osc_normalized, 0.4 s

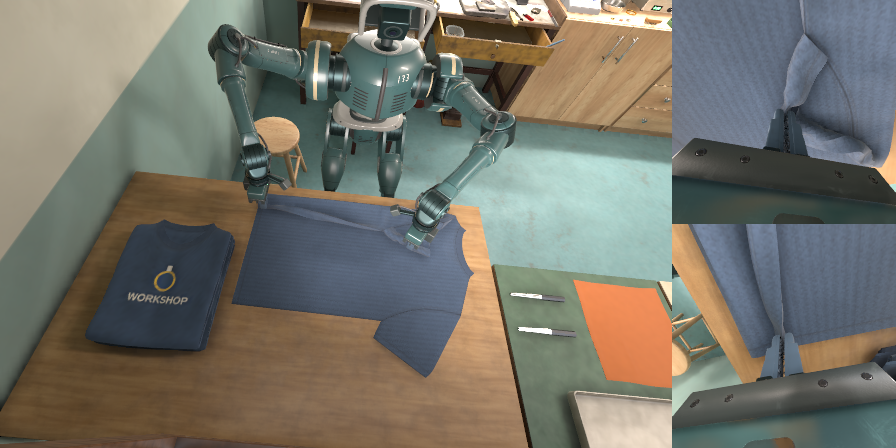R 466 -349 832, 1 -1 -100, 100 -3 1, 4. L 574 122 834, 0 0 -100, -84 53 0, 4. Base. Camera 1053 -141 1663, -54 3 -84, -5 100 7

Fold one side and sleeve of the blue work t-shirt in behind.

[0.018, 0.000, -0.024, 0.009, 0.012, 0.000, 0.65, 0.017, 0.002, -0.029, 0.000, 0.000, 0.000, 0.66, 0.000, 0.000, 0.000]
